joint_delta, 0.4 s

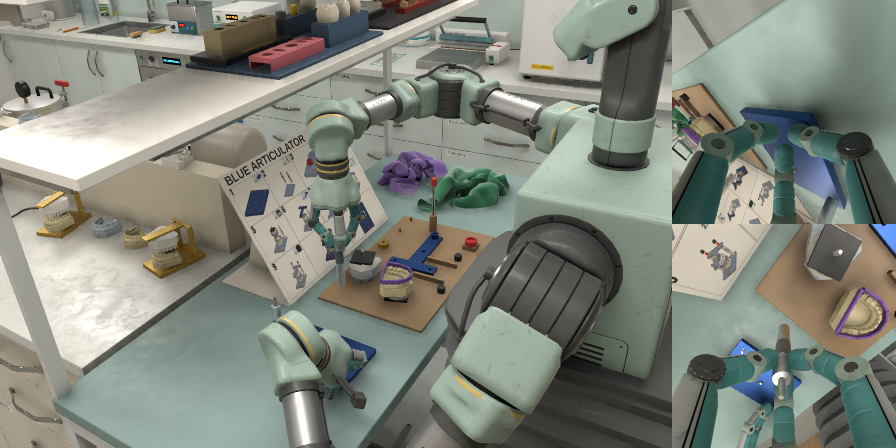R joints 95 24 -93 96 -120 108 27, 501 -84 156, -1 -1 -100, -98 -19 1, 9, tips 0 -14 144, 10 6 143, -10 6 143. L joints 19 35 -26 125 -142 101 118, 385 95 34, 11 -66 -74, -11 74 -67, 11, tips 0 13 146, 12 -7 146, -12 -6 147. Torso joints 446. Base. Camera -81 758 763, 50 -72 -48, -84 -54 -6

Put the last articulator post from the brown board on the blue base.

R480360481375505461405504t500521487i474485478m526485479 L496498498496499497497509t500514505i500500500m500500500 B500500500
